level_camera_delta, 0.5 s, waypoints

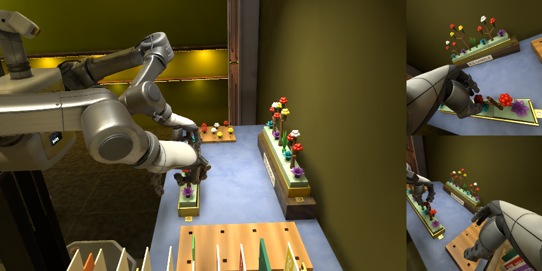R -73 356 531, -6 94 33, 91 -8 40, 69, tips 12 9 134, 26 93 136, 7 93 135, -11 43 71. L -73 440 818, 0 100 0, -87 0 -49, 26, tips 15 -29 134, 26 -71 136, 7 -72 135, -11 -44 69. Base. Camera 586, -2 42 91, 100 5 0

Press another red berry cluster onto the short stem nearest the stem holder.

R501499500500500500501t500500500i500500500m500500500r500501499 L499498499500500500494t500497500i500503500m499500500r500501502 B499501501
